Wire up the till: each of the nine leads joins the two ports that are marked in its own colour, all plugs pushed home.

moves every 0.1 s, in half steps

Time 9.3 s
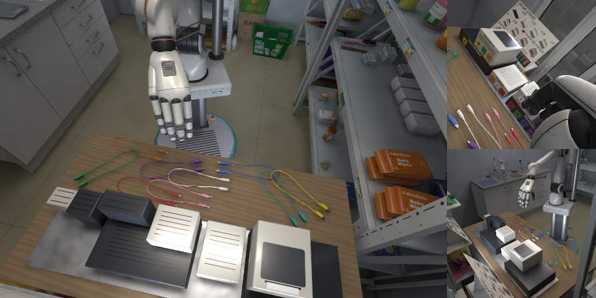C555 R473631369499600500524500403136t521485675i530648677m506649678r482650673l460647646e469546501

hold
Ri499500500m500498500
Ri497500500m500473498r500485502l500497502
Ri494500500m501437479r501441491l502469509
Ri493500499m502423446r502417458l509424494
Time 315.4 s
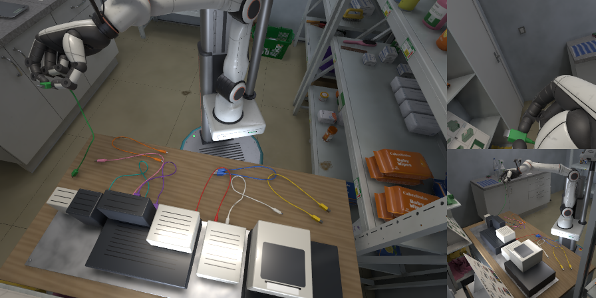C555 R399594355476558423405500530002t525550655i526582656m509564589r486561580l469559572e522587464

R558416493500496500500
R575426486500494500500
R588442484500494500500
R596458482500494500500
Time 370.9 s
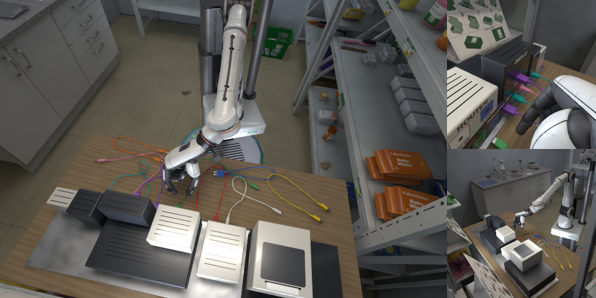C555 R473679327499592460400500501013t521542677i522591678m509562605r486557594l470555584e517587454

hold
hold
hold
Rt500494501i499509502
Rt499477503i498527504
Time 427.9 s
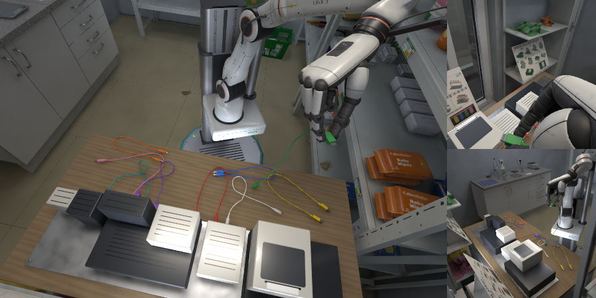C555 R561591324512588453403500475002t521550676i523582679m509564589r485561580l469559572e532590439

R432446514
R419470516
R428486515
R452494511
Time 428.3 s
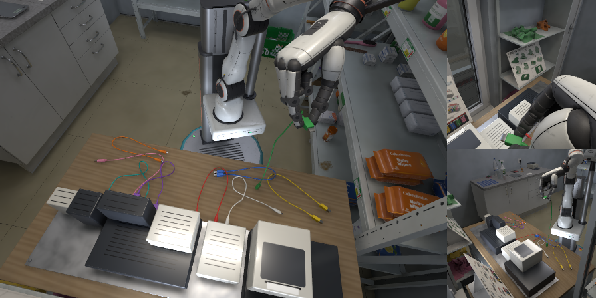C555 R545583327513587453403500474002t521550676i523582679m509564589r485561580l469559572e527588443

R474498505
hold
hold
hold
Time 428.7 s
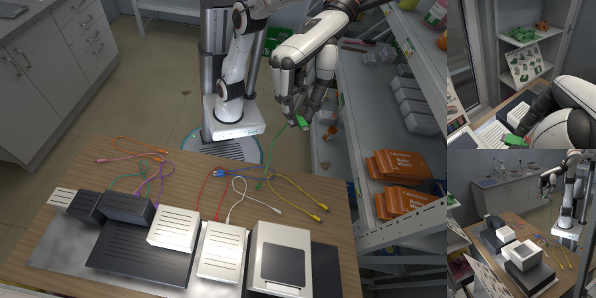C555 R543583327512587453403500475002t521550676i523582679m509564589r485561580l469559572e526588445

hold
hold
hold
hold
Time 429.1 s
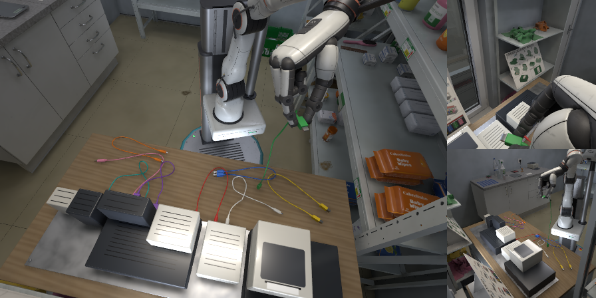C555 R544583327512587453403500475002t521550676i523582679m509564589r485561580l469559572e526588445

hold
hold
hold
hold
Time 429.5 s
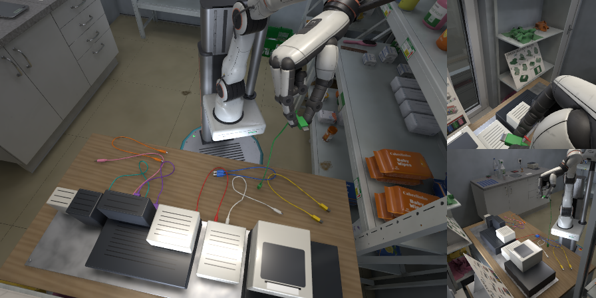C555 R544583327512587453403500475002t521550676i523582679m509564589r485561580l469559572e526588445

R473500506500504500500
R446504510502508499500
R421504515502510499500
R407506516503514501500
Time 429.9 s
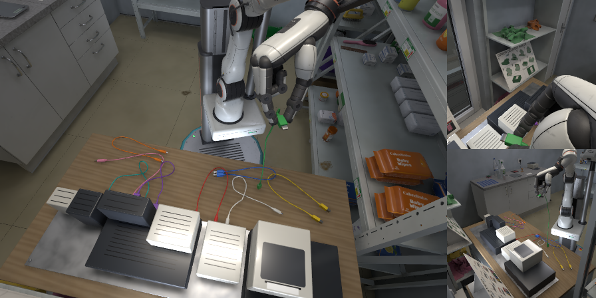C555 R531585329510588453402501481002t521550676i523582679m509564589r485561580l469559572e523587449

R405514516501514502500
R405526513502514503500
R409536515502516503500
R411544514503516501500
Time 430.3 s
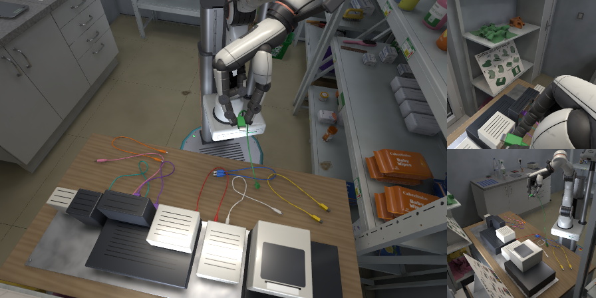C555 R513590331505588454401500490002t521550676i523582679m509564589r485561580l469559572e519586456

R417552512503516501500
R420558510502516503500
R425566510502516503500
R430570511502516503500
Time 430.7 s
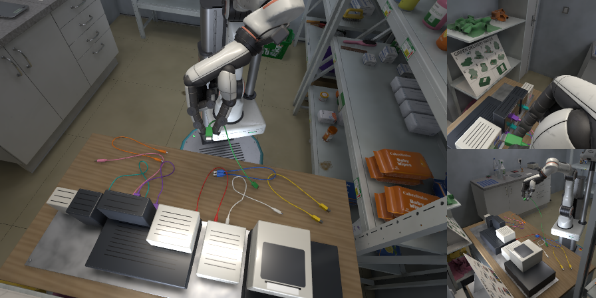C555 R494604334500589455400501501002t521550676i523582679m509564589r485561580l469559572e517586463

R439576510502516503500
R445580508504516502500
R451586506504516502500
R456590506504516502500
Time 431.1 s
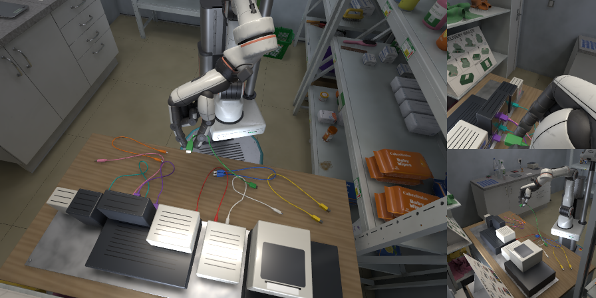C555 R482622336494590457401500512002t521550676i523582679m509564589r485561580l469559572e517587466

R461592507502514503500
R467592508501512502500
R471594507501508502500
R474598505
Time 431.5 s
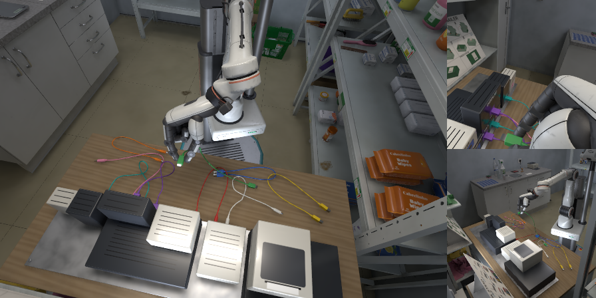C555 R475643337491590458402499519002t521550676i523582679m509564589r485561580l469559572e518587466

R481598501
R488598501
R496600498
R502598496
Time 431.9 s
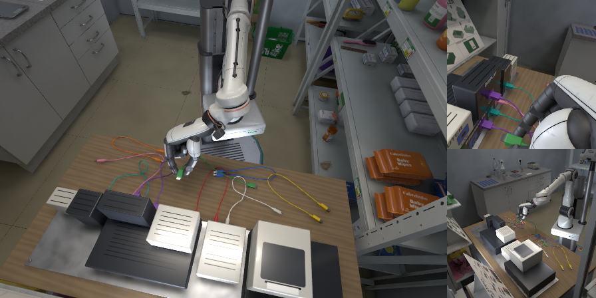C555 R473665337491590458402499519002t521550676i523582679m509564589r485561580l469559572e518586463

R506598491
R512598485
R510590469
R509578456
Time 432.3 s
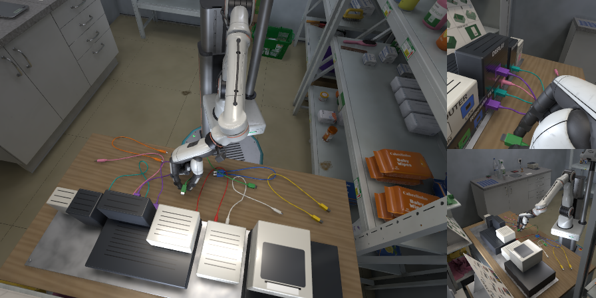C555 R474685332490590458402499519002t521550676i523582679m509564589r485561580l469559572e517587453

R505554453
R502528460
R500508478
R500500493t505519494
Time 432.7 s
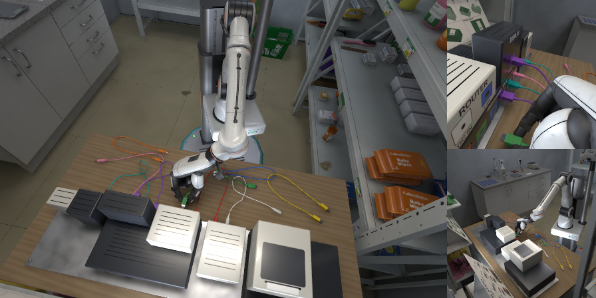C555 R475692325491590458402499519002t521550676i523582679m509564589r485561580l469559572e517588442

hold
hold
hold
hold
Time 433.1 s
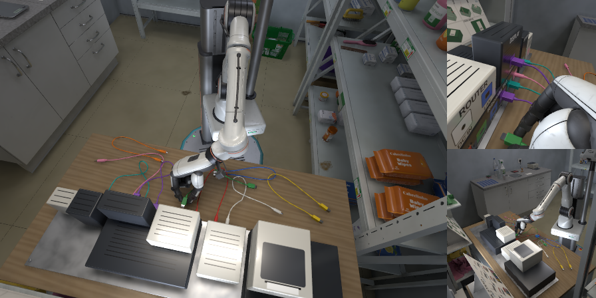C555 R475691325491590458402499519002t523549676i523582679m509564589r485561580l469559572e517588442

R497498485499498503500
R496498469498494504500
R496498462496492505500
R497498466496492505500
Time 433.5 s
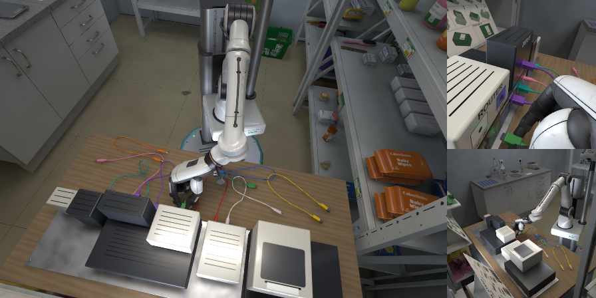C555 R474691318490589456401496515002t523549676i523582679m509564589r485561580l469559572e517589438

R498498479
R498498494
Rt502519494
hold
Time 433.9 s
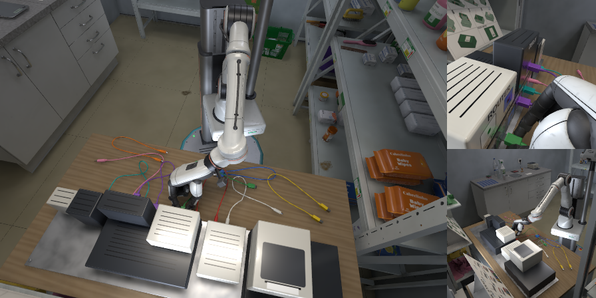C555 R474691316490589456401496514002t522549676i523582679m509564589r485561580l469559572e517590436

hold
R499498503502500499500
hold
R497500499501500497500
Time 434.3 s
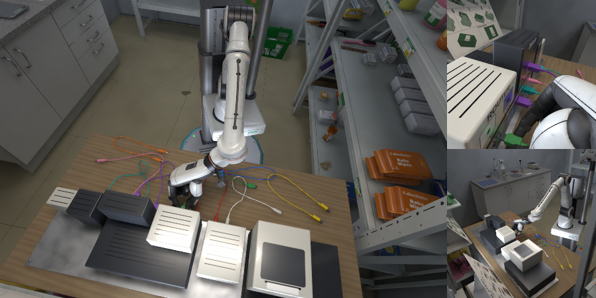C555 R474691317490590457401496514002t522549676i523582679m509564589r485561580l469559572e517590436

R498500497
R498498494
R499498496
hold
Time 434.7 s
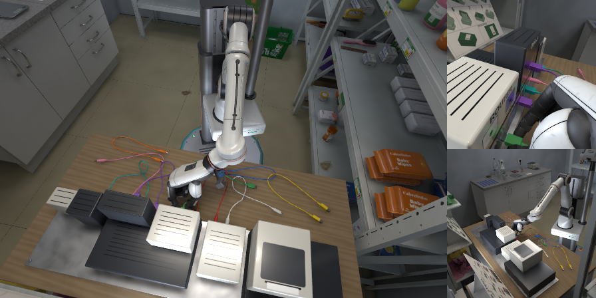C555 R474691316491590457401497514002t521549676i523582679m509564589r485561580l469559572e517590436

R499498498
hold
hold
R502500496498504501500t504523492i504476490
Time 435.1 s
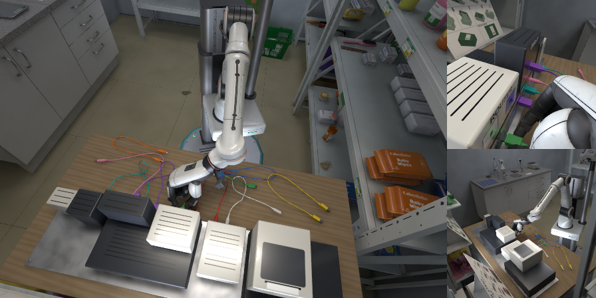C555 R473691315491590457401497514002t521550676i523582679m509564589r485561580l469559572e517590436

R503500493497508502500t505526491i505473489
R503502491496510501500i505472489
R502500489496508501500
R504500488i504472488
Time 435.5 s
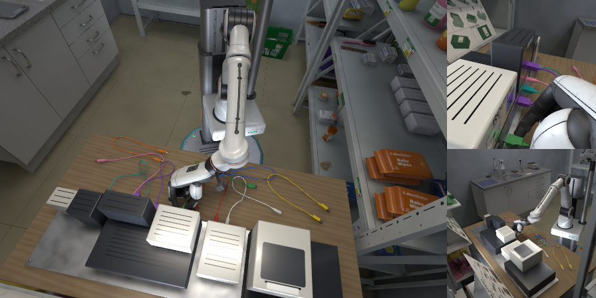C555 R474692315487589455402496521002t520550676i522582679m509564589r485561580l469559572e517591433

hold
hold
R502498492
R502498492t505519494i503478492
R501498497t502507498i501493498
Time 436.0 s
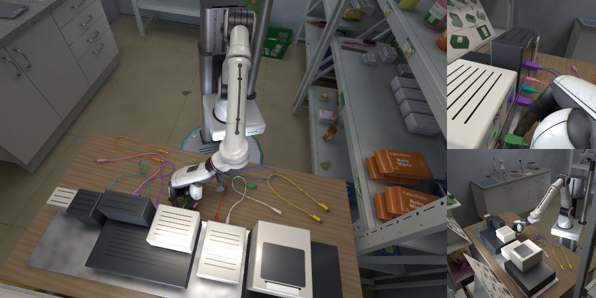C555 R474692315487589455402496521001t520550676i524582679m509564589r485561580l469559572e517591432

R498498501t500499500i500501500
R499500503t500499500i500501500
Rt500498500i500501500
R502500511502496499500t500498500i500501500
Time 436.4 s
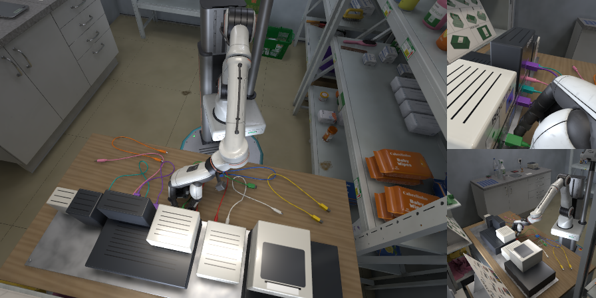C555 R474692315487588455402496520005t520549676i523585679m509564589r485561580l469559572e517590433

R504500521504492499500t500495500i499505499m500499502r500499502l500499502
R502500525504490499500t501496500i498505499m500501505r500500505
R502500521502492499500t501498500i498503499m500499506r500498505l501497507
R501498512502496499500t501500500m500498511r501495506l501499504
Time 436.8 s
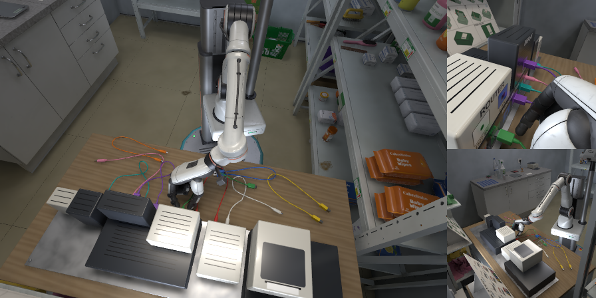C555 R474692319491589456401497514012t520544676i522590678m509564593r485560584l469557575e517589438

Ri500499500m500499507r500497506l502497505
Rm499502505r500498505l501498504
Rm499500503l501498504
Rt501502500i500497500m500499505r500501504l500501504
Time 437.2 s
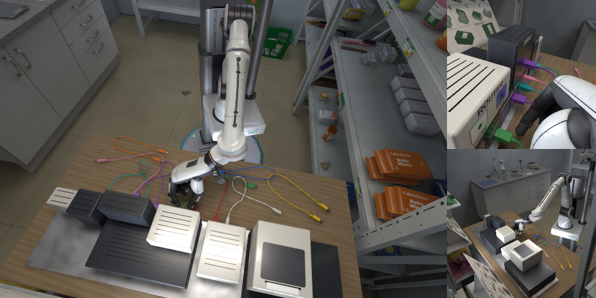C555 R474692319491590457401497514011t521544676i522589678m509563601r486556591l470554582e517589439

Rt501504500i500495500
Ri500494500
Rt500504500i500494500
Rt500503500i501494500
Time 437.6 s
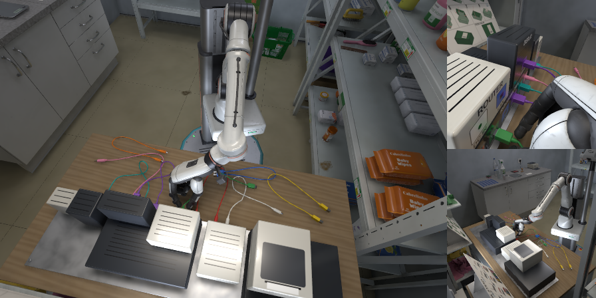C555 R474692319491590457401497514003t522548676i522583678m509562605r486557593l469556584e517589438

Rt500503500i501494500
Rt500503500i501494500
R499500498t500503501i501494500
R498500497t500504500i500498499
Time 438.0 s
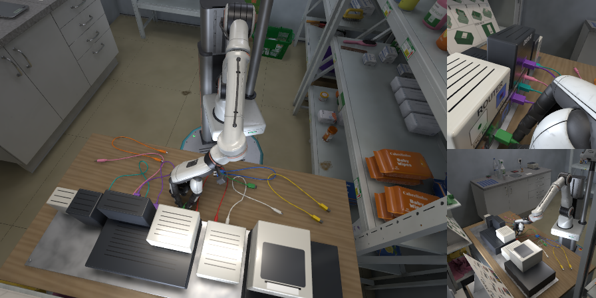C555 R474692319491590457401497514000t521551677i523578679m509562605r486557593l469556584e517589438

R498498494t500505500
Rt500507500
R500498493498498501500t500506498i501491497
Rt501513496i503484495m500500496r500500497l501500497
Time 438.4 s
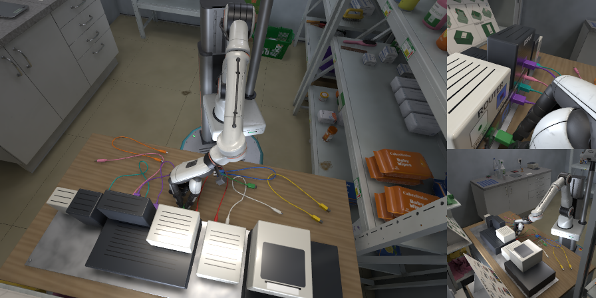C555 R474692319491590457401497514000t521553678i523576679m509562605r486557593l469556584e517589438

Rt502520493i504477492m500499495r500500496l501501496
Rt502522493i504477492r500500496
R503496493500498500500m500500495r500500496l501501496
R502494492504498499500m500500495r500500496
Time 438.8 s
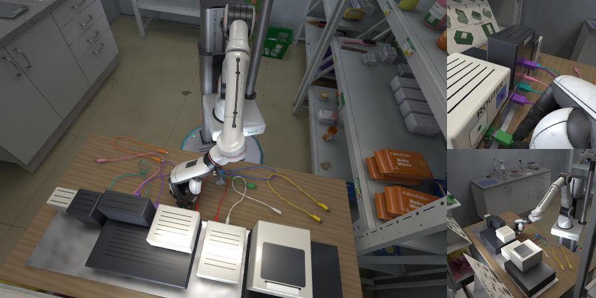C555 R474692319491590458401496514000t521554677i523575679m509561600r486557589l470557580e517589438

R501492490509498499500r500501496l501501497
R499490488511498498500m500500496r500501496l500501497
R499490488511498498500m500500496r500501496l500501497
R501492490506496498500
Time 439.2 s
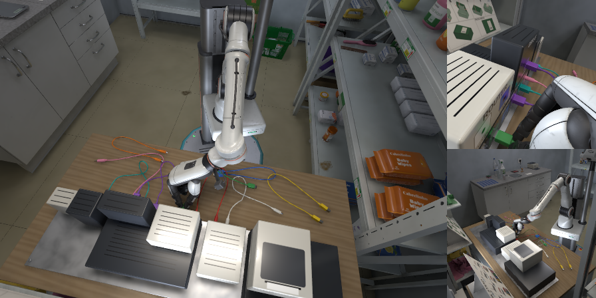C555 R473691319492593465401497514000t521554677i523575679m509561594r486558584l470558576e517590435

Rm500501496r499501497l500501497
hold
Rm500502498r499502498
hold
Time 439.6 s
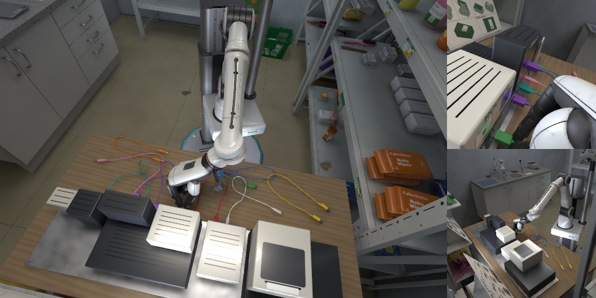C555 R473691319493594466401497513000t521554677i523575679m509563590r486559581l469559573e516590435

R502498489500500500500
R504498488500502500500m500501499r500502499
R504498485500504500500
R503496483500504500500
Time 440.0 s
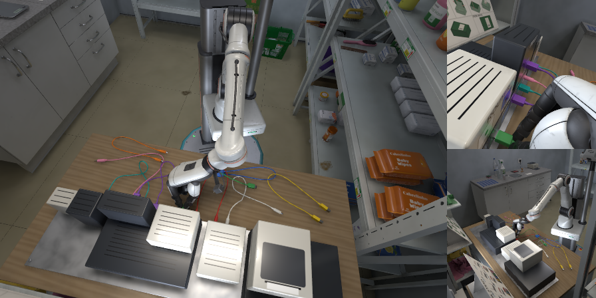C555 R473691318492594467401497516000t521554677i523575679m509564589r486561580l469559573e517590433

hold
hold
R503498493497498499500
hold
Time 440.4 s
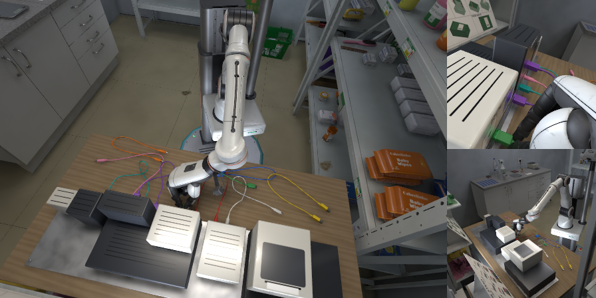C555 R474691318492594467402497517000t521554677i523575679m509564589r486561580l469559572e517591432

hold
R501498490
R499498488
hold
hold
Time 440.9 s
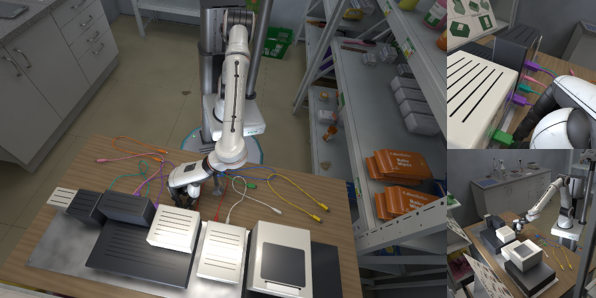C555 R473691318492594467402497517000t520554677i523575679m509564589r486561580l469559572e517591432

R501498494
R501498502t502513495i502486495m500499504r500499502l501499502
Rt501499498i499505500m500497510r500498504l501499505
Rt501490499i498518501m500499509r500497512l502496508
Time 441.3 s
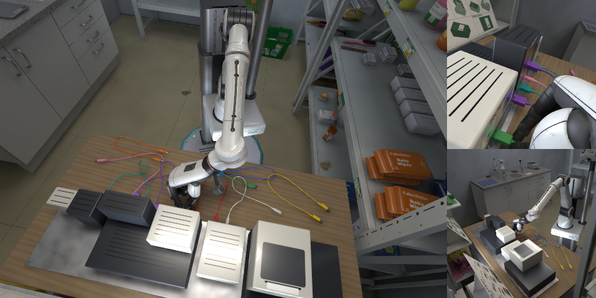C555 R473691318492594467401497517000t521553677i523576679m509563594r486560582l469558575e517591433

Rt500489500i498516499m500497507r500497510l501498509
Rt500489500i499513498m500498506l500499506
Rt500496501i500503499m500499505r500500503l500500503
R499500503r500500502l500500502
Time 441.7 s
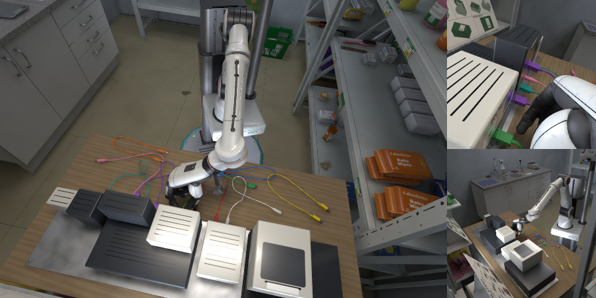C555 R474691318492594467401497516013t521542676i522592677m509560603r486557592l470556583e517591433

Rt500501500i500498500m499501502
Ri500498500m499501502
hold
Rm500501501
R501496504t500502500i500498500
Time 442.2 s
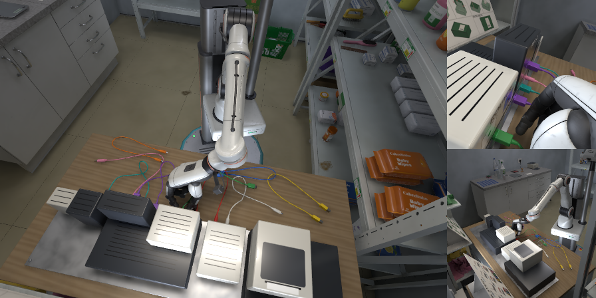C555 R474691318492594467401497516012t521543676i522591678m509561605r486557594l469556585e517591433

R503480515t500501500
R509462528t500506498i500493498m500500498r500500498l501500498
R530452530493500500500t500503500i500497500m500501500r500499500l501500500
R550458524483502499500t500504499i500495499m500500499r500500499l500500499
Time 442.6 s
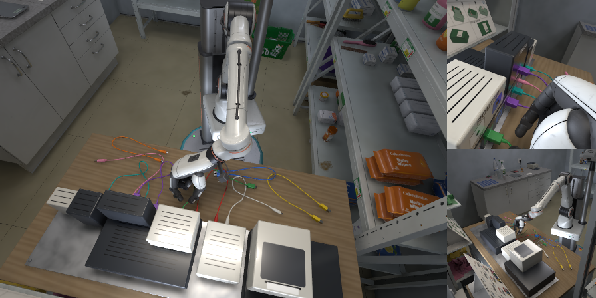C555 R476684322492593464401498516005t521547675i522586677m509562604r486557593l470556584e517589440

R558494504478502500500t501508498i501491497m500500496r500501496l500501497
R552530484481502501500t500497501i500501501m500500501r500500501l500500501
R532548479488502501500t500501500i500499500m500500501r500500501l501500500
R510542486494500499500t499495502i499506502m500500503r500500503l500499502
